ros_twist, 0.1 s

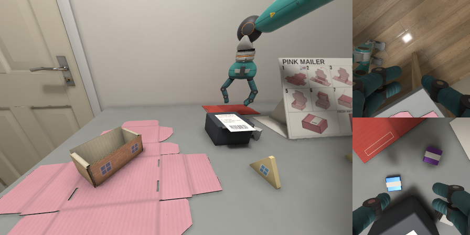R 328 -569 909, -1 -7 -100, -95 -33 3, 55, tips 0 -37 146, 12 36 147, -12 35 147. L 363 285 973, 0 0 -100, 97 23 0, 25, tips 0 22 145, 12 -20 146, -12 -21 147. Base. Head -45 25. Camera 172 -65 1049, 64 -64 -42, -71 -71 0

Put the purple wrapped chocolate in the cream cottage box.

right_twist: {linear: {x: -0.069, y: -0.178, z: -0.124}, angular: {x: -0.04, y: -0.06, z: -0.93}}
right_gripper: {position: 0.055}
right_thumb: {thumb_x: 0.000, thumb_y: 0.000, thumb_z: 0.000}
right_index: {index_x: 0.000, index_y: 0.000, index_z: 0.000}
right_middle: {middle_x: 0.000, middle_y: 0.000, middle_z: 0.000}
left_twist: {linear: {x: -0.002, y: 0.005, z: 0.002}, angular: {x: 0.00, y: 0.00, z: 0.00}}
left_gripper: {position: 0.025}
left_thumb: {thumb_x: 0.000, thumb_y: 0.000, thumb_z: 0.000}
left_index: {index_x: 0.000, index_y: 0.000, index_z: 0.000}
left_middle: {middle_x: 0.000, middle_y: 0.000, middle_z: 0.000}
cmd_vel: {linear: {x: 0.000, y: 0.000}, angular: {z: 0.00}}
head: {pan: 0.00, tilt: 0.00}
